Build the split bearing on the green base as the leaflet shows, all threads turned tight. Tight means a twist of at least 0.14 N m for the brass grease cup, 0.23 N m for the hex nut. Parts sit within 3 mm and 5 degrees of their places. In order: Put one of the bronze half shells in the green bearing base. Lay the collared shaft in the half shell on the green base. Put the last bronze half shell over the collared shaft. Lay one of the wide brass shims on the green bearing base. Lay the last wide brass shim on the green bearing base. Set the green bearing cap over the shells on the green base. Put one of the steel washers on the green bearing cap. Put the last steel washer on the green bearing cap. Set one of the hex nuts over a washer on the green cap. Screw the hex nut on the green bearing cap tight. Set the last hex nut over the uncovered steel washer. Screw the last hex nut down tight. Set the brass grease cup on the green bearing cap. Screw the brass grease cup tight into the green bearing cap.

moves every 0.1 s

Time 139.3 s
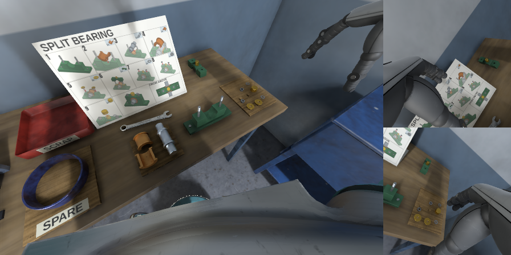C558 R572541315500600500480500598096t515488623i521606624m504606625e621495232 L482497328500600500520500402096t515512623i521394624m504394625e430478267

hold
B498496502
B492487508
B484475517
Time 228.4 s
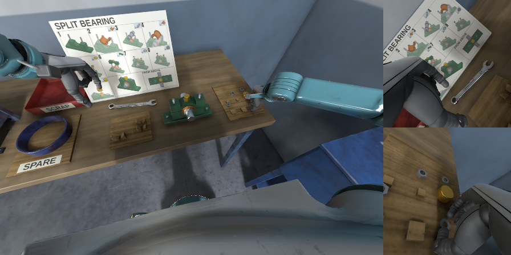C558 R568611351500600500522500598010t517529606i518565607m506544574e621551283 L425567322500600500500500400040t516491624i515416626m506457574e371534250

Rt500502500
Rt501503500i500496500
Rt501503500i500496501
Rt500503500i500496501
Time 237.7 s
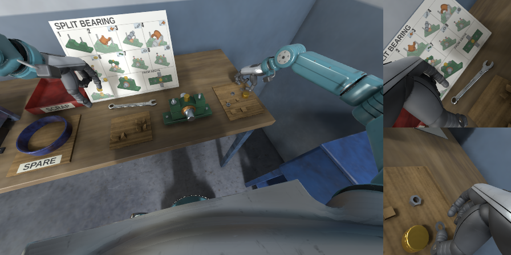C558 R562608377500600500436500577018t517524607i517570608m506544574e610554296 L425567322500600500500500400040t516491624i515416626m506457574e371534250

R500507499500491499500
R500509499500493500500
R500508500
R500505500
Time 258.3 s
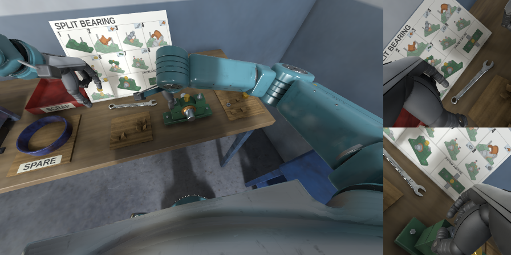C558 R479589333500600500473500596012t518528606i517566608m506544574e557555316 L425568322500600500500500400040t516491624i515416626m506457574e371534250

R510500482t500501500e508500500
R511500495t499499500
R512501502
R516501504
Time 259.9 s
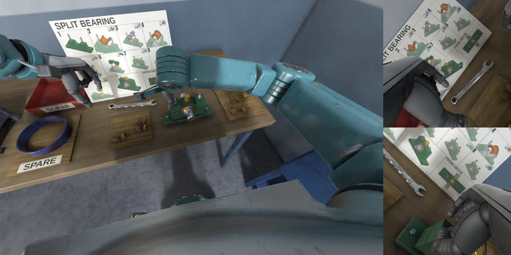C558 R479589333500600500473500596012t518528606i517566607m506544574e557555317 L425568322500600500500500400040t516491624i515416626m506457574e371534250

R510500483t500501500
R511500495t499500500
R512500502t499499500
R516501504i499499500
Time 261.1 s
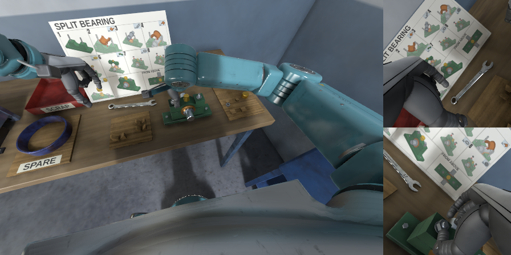C558 R482589336501600500473500596014t515526607i517566607m506544574e561555317 L425567322500600500500500400040t516491624i515416626m506457574e371534250

R485500501
R487500502t503502499e489496501
R496500491t501503498e496498501
R505500478e502502500
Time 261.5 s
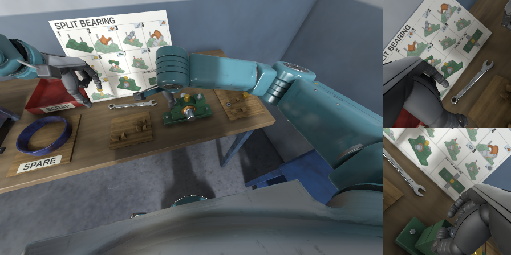C558 R479588333500600500473500596012t518528606i517566607m506544574e557554317 L425567322500600500500500400040t516491624i515416626m506457574e371534250

R510500482t500501500
R511500495t499499500
R512500503t499499501
R516501504
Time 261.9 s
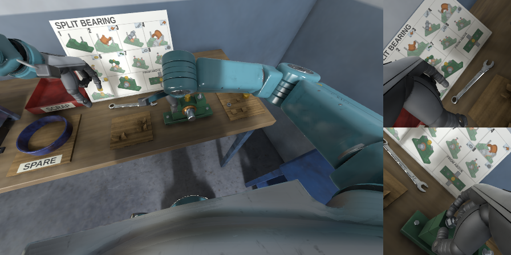C558 R482588330499600500472499596014t518528606i519569608m506544574e561555317 L425567322500600500500500400040t516491624i515416626m506457574e372534250

R520501503i499498500
R519502501
R505501503i500493499
R494500510i500495499
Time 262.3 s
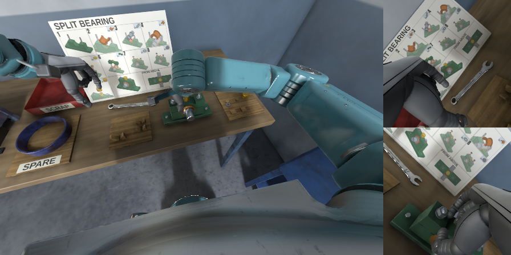C558 R486589332500600500474500596012t517527607i517566608m506544574e565556316 L425567322500600500500500400040t516491624i515416626m506457574e371534250

R489500509i500497499
R489500502i500500499
R493500499i500502500
R497500499
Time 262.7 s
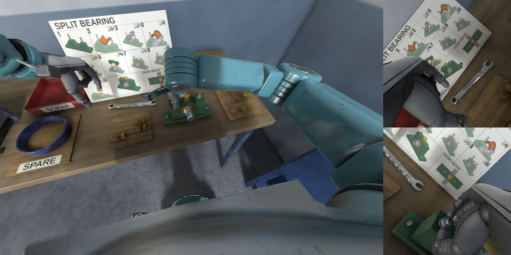C558 R483589334500600500474500596012t517528607i518566607m506544574e561555317 L425567322500600500500500400040t516491624i515416626m506457574e371534250

hold
hold
R495500499
R491500497
R492500492
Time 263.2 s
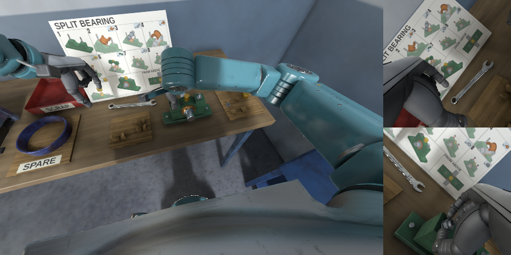C558 R481589333500600500474500596012t517528607i518566608m506544574e559556317 L425567322500600500500500400040t516491624i515416626m506457574e371534250

R497500489
R504500493
R509500499
R512500503e513497500
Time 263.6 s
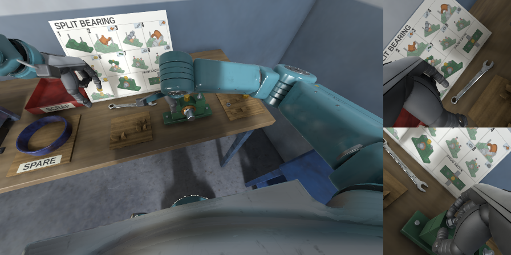C558 R481588330500600500473500596013t517528607i518567608m506544574e559556316 L425567322500600500500500400040t516491624i515416626m506457574e371534250

R516500504
R520500503
R522501505
R518502518i497496499
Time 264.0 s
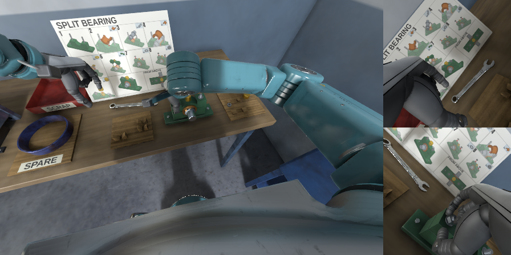C558 R483588329499600500470499595015t517528607i521571609m506544574e564556317 L426568322501600500500500400040t516491624i515416626m506457574e373534250

R513502529i496494498
R501501519i497493498
R489499505i500499500
R485499498i500501500
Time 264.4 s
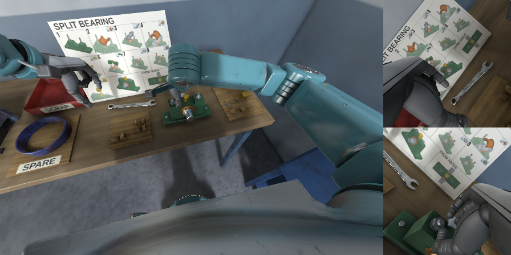C558 R484589337501600500473500596013t515526607i517565608m506544574e563555317 L425568322500600500500500400040t516491624i515416626m506457574e371534250

R486499497
R486500501t504502499
R487500501t504503498
R495500491
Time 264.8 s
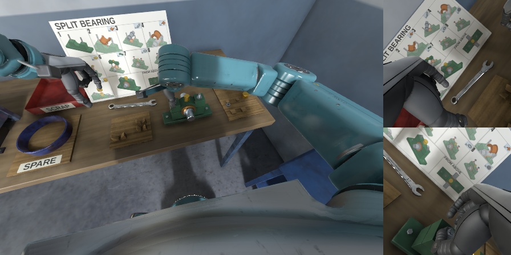C558 R479589336500600500473500596014t518526608i517566608m506544574e557555317 L425567322500600500500500400040t516491624i515416626m506457574e371534250

R504500479t501503498e502500500
R510500483t499500500
R511500495
R512501502
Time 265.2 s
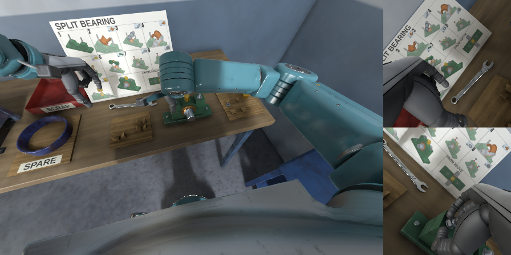C558 R481589330500600501473499596012t518528606i518567608m506544574e559555317 L425568322500600500500500400040t516491624i515416626m506457574e371534250

R516501503
R520501502
R520502502i499495499
R506501510i500493498
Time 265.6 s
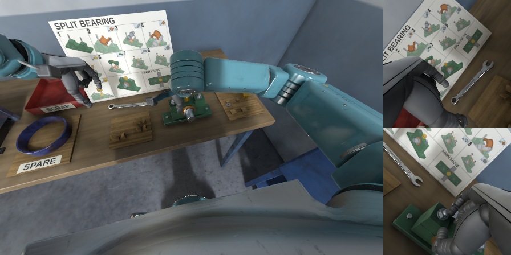C558 R486589331500600500473500596014t518528606i517569608m506544574e564556316 L425567322500600500500500400040t516491624i515416626m506457574e371534250

R493500521i500495498
R488500515i500499500
R488500502i500501500
R489499497
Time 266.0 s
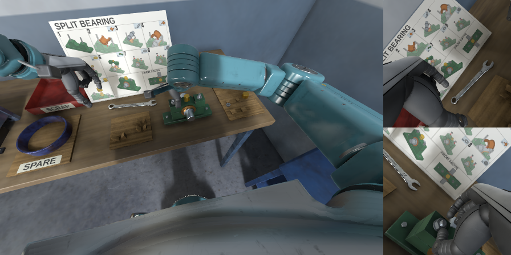C558 R483589336500600500473500596013t517526607i517565607m506544574e562555316 L425568322500600500500500400040t516491624i515416626m506457574e371534250

R489499499i500501500
R488500503
R488500503t501502499
R497500492
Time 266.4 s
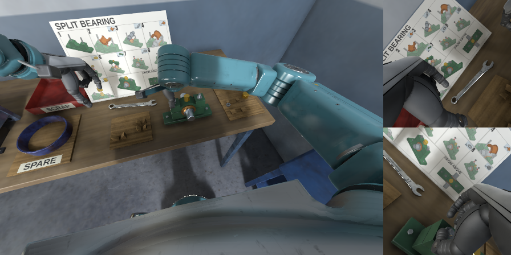C558 R478589336500600500474500596013t518527607i517566607m506544574e557555317 L425568322500600500500500400040t516491624i515416626m506457574e371534250

R506501480e504501500
R512501485e510500500
R512500498t499500500
R512500504
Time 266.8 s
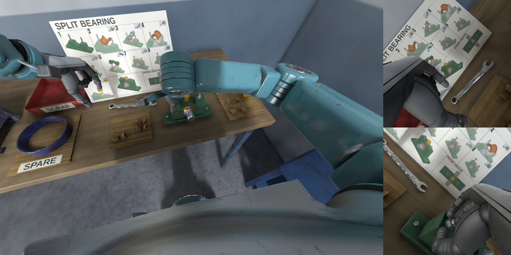C558 R481589331500600501473499596013t518528606i518568608m506544574e560556317 L425568322500600500500500400040t516491624i515416626m506457574e372534250

R515500503i499498500
R515501498t500499500
R512501496i500496499
R503501503i500495499
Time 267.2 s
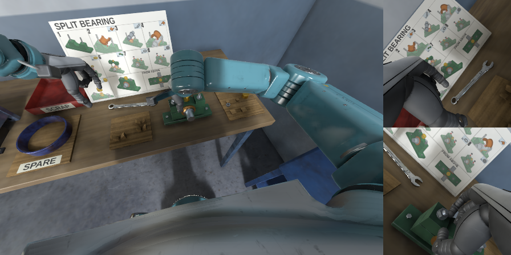C558 R487589331500600500474500596014t517527606i517568608m506544574e565556316 L425568322500600500500500400040t516491624i515416626m506457574e371534250

R494500510
R489500508i500497499
R489500502i500501500
R493500499
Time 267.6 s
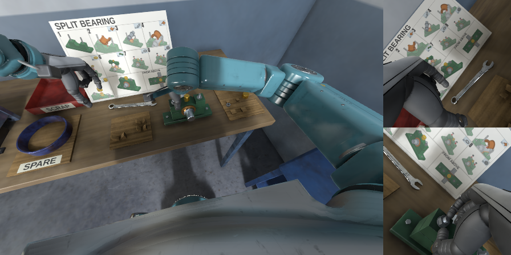C558 R483589334500600500473500596012t517527606i518565608m506544574e562556316 L425568322500600500500500400040t516491624i515416626m506457574e371534250

hold
hold
hold
R499501501500486500500i500501500
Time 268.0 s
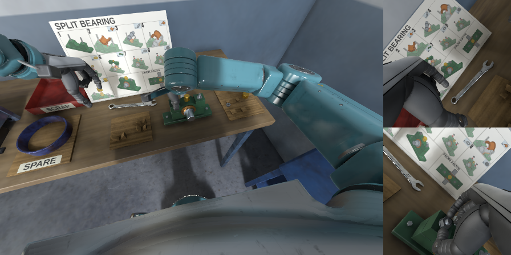C558 R482589334500600500471500596013t517527606i517566608m506544574e561556316 L425568322500600500500500400040t516491624i515416626m506457574e371534250

R498501502500475500500t500503500i500497500
R500501501500481501500t500505500i500495500
R500500500500493501500
Ri500495500
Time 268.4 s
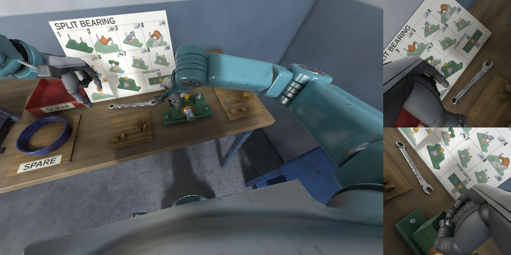C558 R482589334500600500451500587006t517531606i518562608m506544574e567556316 L425568322500600500500500400040t516491624i515416626m506457574e371534250

Rt500502500i500495500
Rt501500499i501497499
Rt501507496i502492495m500500498
Rt502514492i503487491m500500497
Rt502515492i503485490m500500497
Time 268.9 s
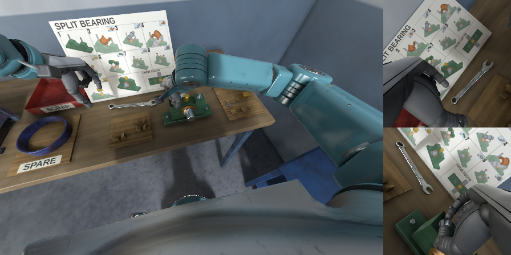C558 R482589334500600500451500587005t518532606i519560608m506544572e567556316 L425568322500600500500500400040t516491624i515416626m506457574e371534250

Rt502517491i503483490m500500497
Rm500500497
R500500500m500500497
Ri504482489m500500497
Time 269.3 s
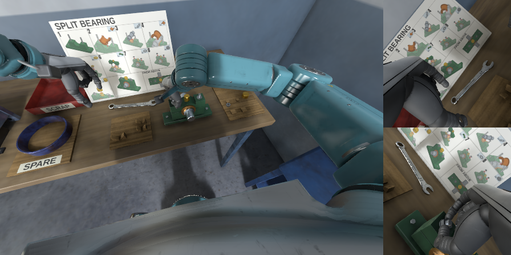C558 R482589334500600500451500587004t518533606i518560608m507544568e567556316 L425568322500600500500500400040t516491624i515416626m506457574e371534250

R500500500500502500500
R500500500500511500500m500500497e492497502
R500500500500520500500
R500500500500525500500
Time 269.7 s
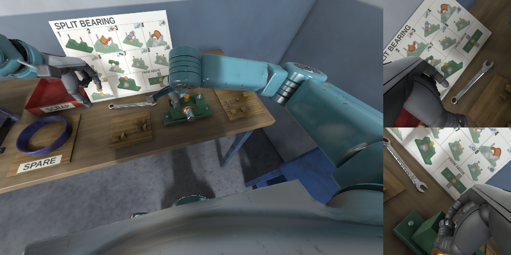C558 R482589334500600500469500595004t518533606i518560608m507544565e563555317 L425567322500600500500500400040t516491624i515416626m506457574e371534250

R500501500500527500500m500501498
R500501500500527500500e477493502
R501501500500526500500e478483503
R501501500500526499500e479480503
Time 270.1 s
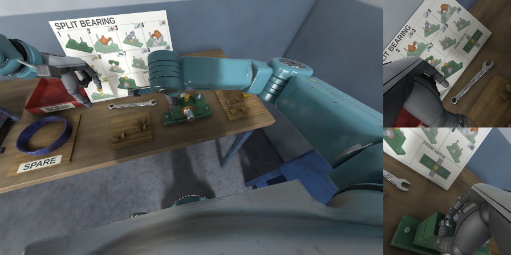C558 R482589334499600500508500600005t517533606i518560608m507545563e554552317 L425567322500600500500500400040t516491624i515416626m506457574e371534250

R501501500500526499500e478481502
R501501499500526500500e478482500
R501500500500527500500e479482499
R501500500500527500500e478478498
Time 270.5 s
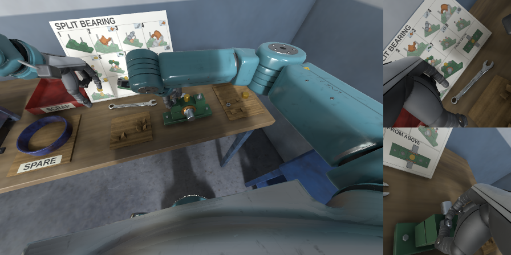C558 R482589334500600501545499589005t517533606i518560608m507545563e545544317 L425568322500600500500500400040t516491624i515416626m506457574e371534250

R501500499500527500500e480476498
R501500499500526500500e480478496
R501500499500524500500e482483495
R501500499500516501500
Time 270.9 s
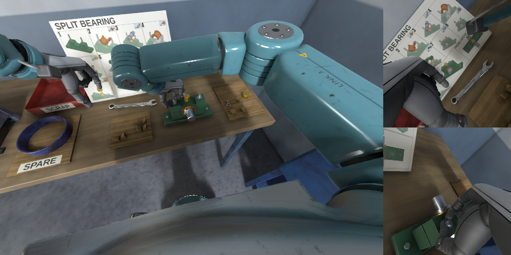C558 R482589334501600501571499570005t516533606i518560609m507545563e536535316 L425568322500600500500500400040t516491624i515416626m506457574e371534250

hold
hold
hold
R500500500500500500500
hold
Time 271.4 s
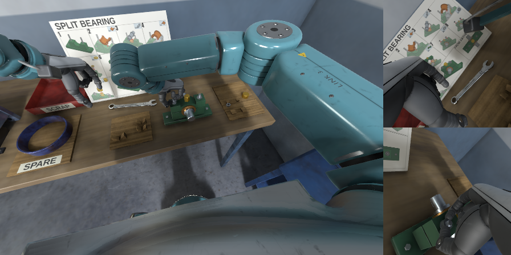C558 R482589334500600501575499566005t515533607i518560609m507545563e535535315 L425568322500600500500500400040t516491624i515416626m506457574e371534250

hold
hold
Rt504515492i503484490
Rt502506497i501493496
Rt499500500i499500500
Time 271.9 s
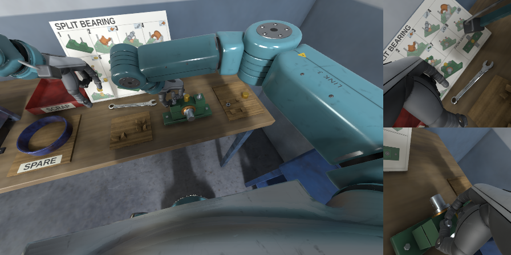C558 R482589334500600501575499566005t516532607i519560609m507545563e535535316 L425568322500600500500500400040t516491624i515416626m506457574e371534250

R500500500t499499500i499501500
Rt500498500i500502500
Rt500497501i500503500
Rt500495500i499505499m500500501
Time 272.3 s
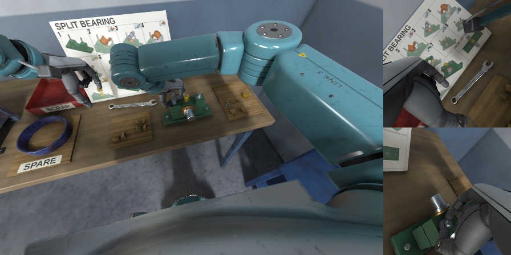C558 R482589334500600501575499566008t515530607i518562609m507545563e535535316 L425568322500600500500500400040t516491624i515416626m506457574e371534250

Rt501494500i499505499m500499505
Rt502498499m500500506
Rm500500506
R500500500500499500500m500500506
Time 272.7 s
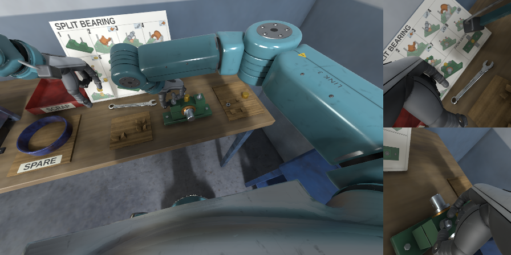C558 R482589334500600501575499566015t516526607i517567608m507544569e535535316 L425568322500600500500500400040t516491624i515416626m506457574e371534250

R500500500499485500500e509484502
R501500501499467500500m500500503e521468504
R502500500500457500500
R501501499500455500500
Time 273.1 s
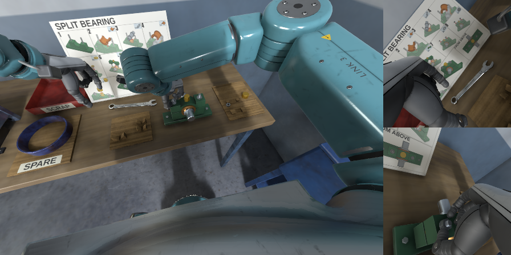C558 R483589334500600501543499590014t517527606i517567608m507544574e543527317 L425568322500600500500500400040t516491624i515416626m506457574e371534250

R500500500500469500500
R500500500500487500500
hold
hold
